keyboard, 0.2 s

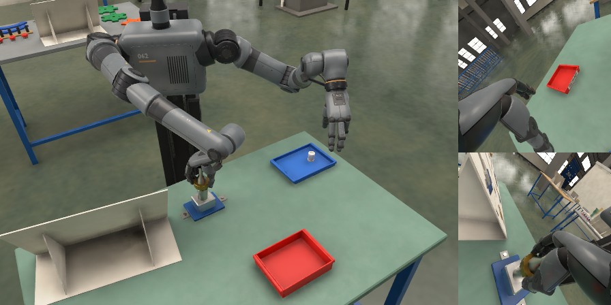R -116 837 911, 1 100 1, -92 0 40, 45, tips 18 15 124, 26 76 125, 6 76 124, -13 42 57. L 291 677 932, 1 100 -1, -6 1 100, 96, tips 17 13 122, 29 -106 123, 6 -107 125, -13 -40 67. Base. Camera 960, -2 62 79, 100 3 0

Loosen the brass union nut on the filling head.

R> s1 q24 x15
